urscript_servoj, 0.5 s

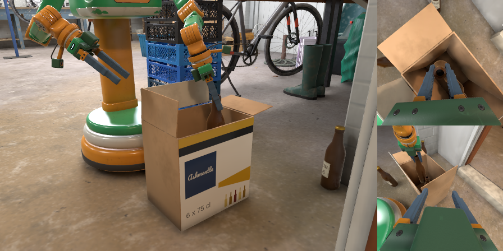R joints -10 29 11 114 68 -70 -48, 377 -166 431, 52 57 -64, 75 -67 0, 63. L joints 47 0 -59 46 18 -80 101, 445 121 316, 20 30 -93, 85 -53 2, 26. Torso joints 373. Camera 1101 -441 573, -77 53 -35, 57 82 -2
servoj([-0.1794, 0.5113, 0.1973, 1.9820, 1.1853, -1.2130, -0.8319]) # right
rq_move(55) # right
servoj([0.8120, 0.0046, -1.0240, 0.8033, 0.3143, -1.3971, 1.7661]) # left
rq_move(173) # left
set_torso([0.373])

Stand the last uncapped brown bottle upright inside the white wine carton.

servoj([-0.1805, 0.5136, 0.2033, 1.9894, 1.1888, -1.2190, -0.8270]) # right
servoj([0.8342, 0.0241, -1.0806, 0.8281, 0.3697, -1.4079, 1.7918]) # left
rq_move(255) # left
set_torso([0.360])
